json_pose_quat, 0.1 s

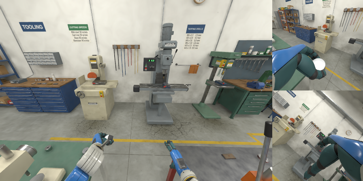R 459 -192 1182, 64 7 -76, 76 9 65, 96, tips 15 -12 123, 21 106 124, 4 106 125. L 514 170 1243, 58 -40 -71, -57 -82 0, 43, tips 15 -17 124, 21 -73 125, 4 -76 125. Base. Head 0 26. Camera 142 0 1754, 90 0 -44, 0 -100 0
{"right": {"position": [0.459, -0.192, 1.182], "rotation": [0.229, 0.625, 0.701, 0.258], "gripper": 0.096, "thumb": [0.015, -0.012, 0.123], "index": [0.021, 0.106, 0.124], "middle": [0.004, 0.106, 0.125]}, "left": {"position": [0.514, 0.170, 1.243], "rotation": [0.112, 0.883, -0.277, 0.363], "gripper": 0.043, "thumb": [0.015, -0.017, 0.124], "index": [0.021, -0.073, 0.125], "middle": [0.004, -0.076, 0.125]}, "base": [0.000, 0.000, 0.000], "head": [0.002, 0.451]}

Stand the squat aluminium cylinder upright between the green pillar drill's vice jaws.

{"right": {"position": [0.460, -0.192, 1.182], "rotation": [0.229, 0.625, 0.701, 0.257]}, "left": {"position": [0.515, 0.170, 1.243], "rotation": [0.112, 0.883, -0.277, 0.362], "gripper": 0.028, "thumb": [0.017, -0.035, 0.121], "index": [0.020, -0.063, 0.123], "middle": [0.005, -0.068, 0.123]}, "base": [0.055, 0.000, 0.000], "head": [0.003, 0.451]}
